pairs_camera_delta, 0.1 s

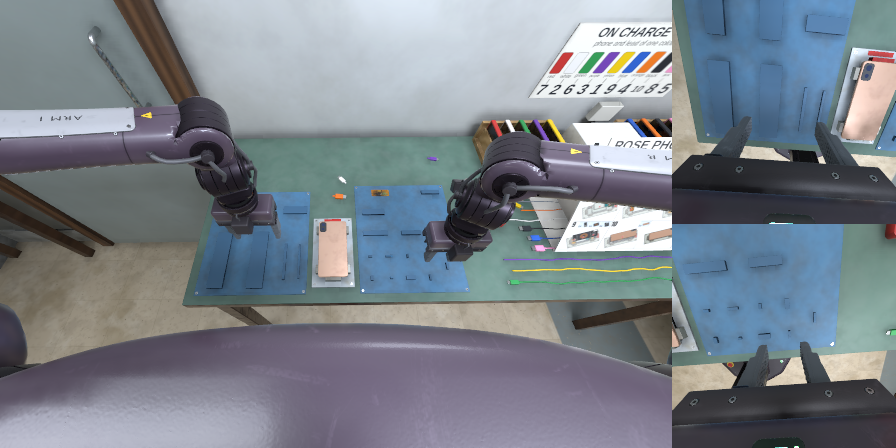R 233 72 596, 0 50 87, 100 -2 1, 40. L -178 20 603, 0 49 87, 100 -1 1, 80. Base. Head 0 60. Camera 662, 0 -49 -87

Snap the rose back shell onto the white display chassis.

done
